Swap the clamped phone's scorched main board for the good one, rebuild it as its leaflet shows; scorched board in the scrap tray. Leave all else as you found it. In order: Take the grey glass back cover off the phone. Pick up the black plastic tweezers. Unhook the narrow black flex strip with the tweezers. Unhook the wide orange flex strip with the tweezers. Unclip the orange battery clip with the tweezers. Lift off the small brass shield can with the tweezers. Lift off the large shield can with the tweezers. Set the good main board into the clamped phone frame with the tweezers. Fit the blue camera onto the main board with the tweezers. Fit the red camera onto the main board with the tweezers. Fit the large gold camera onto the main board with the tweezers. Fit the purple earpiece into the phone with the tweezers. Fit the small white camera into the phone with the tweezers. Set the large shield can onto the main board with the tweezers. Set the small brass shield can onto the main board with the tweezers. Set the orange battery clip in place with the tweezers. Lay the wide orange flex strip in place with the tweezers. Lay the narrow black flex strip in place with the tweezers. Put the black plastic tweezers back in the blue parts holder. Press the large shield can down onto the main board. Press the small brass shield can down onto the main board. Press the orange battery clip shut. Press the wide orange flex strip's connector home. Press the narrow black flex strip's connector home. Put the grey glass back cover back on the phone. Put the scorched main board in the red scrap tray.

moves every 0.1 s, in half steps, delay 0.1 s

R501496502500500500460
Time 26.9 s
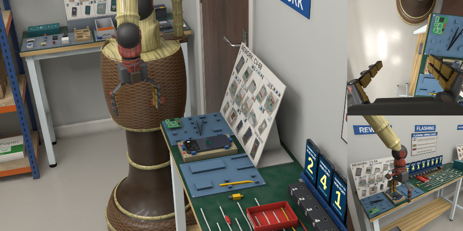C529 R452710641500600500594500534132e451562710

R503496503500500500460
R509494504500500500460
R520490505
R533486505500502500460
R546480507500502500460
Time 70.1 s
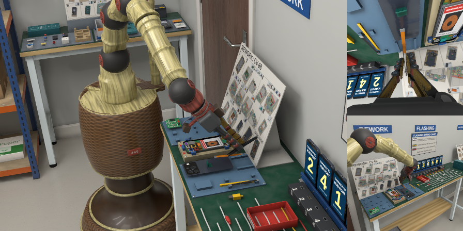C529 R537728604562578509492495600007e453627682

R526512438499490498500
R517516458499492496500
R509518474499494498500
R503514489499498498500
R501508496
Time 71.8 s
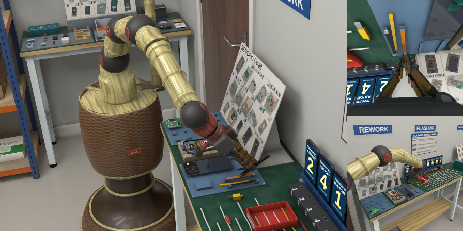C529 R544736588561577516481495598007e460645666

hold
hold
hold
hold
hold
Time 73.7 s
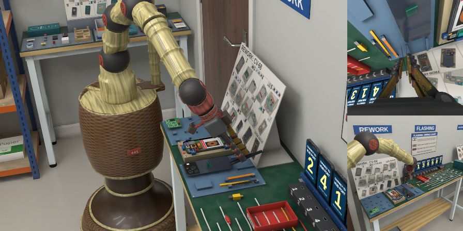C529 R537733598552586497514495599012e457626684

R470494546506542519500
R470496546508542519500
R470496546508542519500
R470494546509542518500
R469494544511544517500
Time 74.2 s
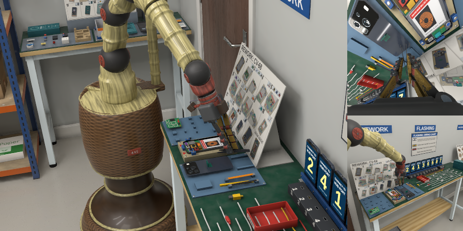C529 R530733611533593484552496585012e456616698

R469494544513544517500
R467496545515542516500
R467496545515542516500
R467498545517544514500
R469498543518542511500
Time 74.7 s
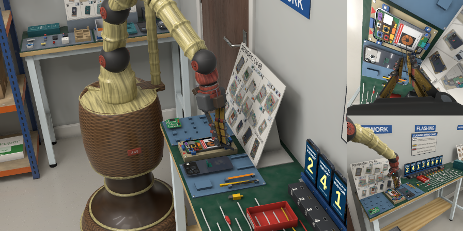C529 R522732623513598486582497558012e456612704

R471500538515538510500
R476504532515532508500
R480508525512526507500
R486510517509520504500
R492508509507512502500
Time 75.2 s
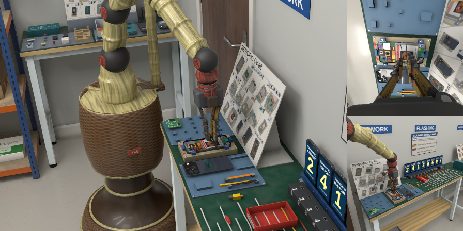C529 R515733632502600497596499528012e457611705

R495506504504506501500
R496504501
R497506503500502500500
R499506502
R498506501
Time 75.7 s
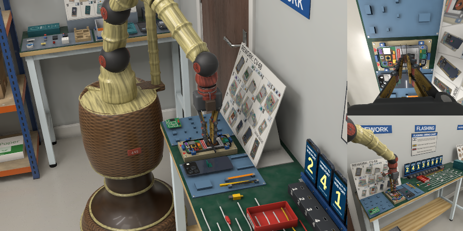C529 R514736633501600500598499521012e458612704

R498506501
R496506501
hold
hold
R498492501
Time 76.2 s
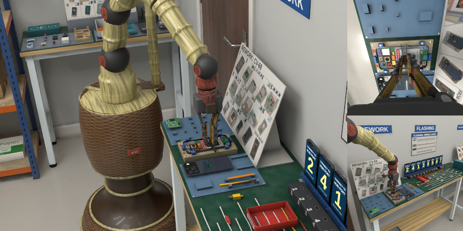C529 R514739633501600500598499521012e458613703

R498484501498500501500
R496478499491500498500
R491476496484500494500
R485476490475502493500
R478476483469502493500
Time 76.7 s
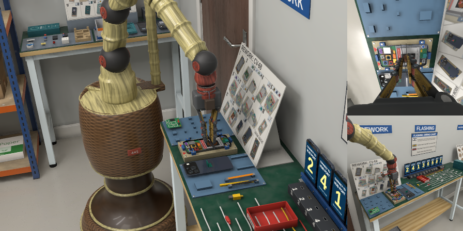C529 R514735633502600494598499521012e456610706

R476480482464502492500
R475482480462504490500
R477486484464504492500
R482490489469502494500
R488498493476502495500
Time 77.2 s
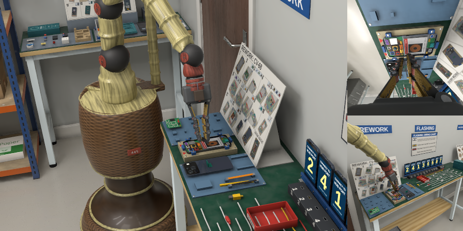C529 R508731628509593463598498518012e447605718

R491502498482502495500e495506512
R494502502489500497500e499504504
R496500501494500500500
hold
hold
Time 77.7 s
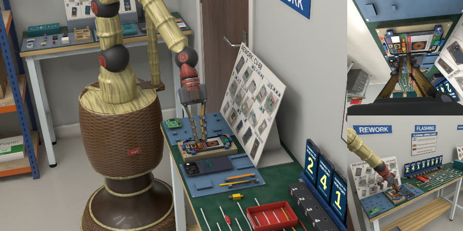C529 R506732627512586450598497518012e445606722

hold
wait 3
R498500501
R498504501498498499500
R498504501
R498502501
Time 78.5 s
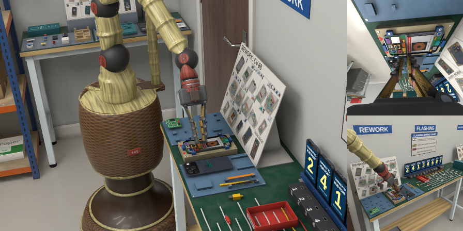C529 R506733627512585449598497519012e445606722

hold
hold
R497496503500500500488
hold
hold
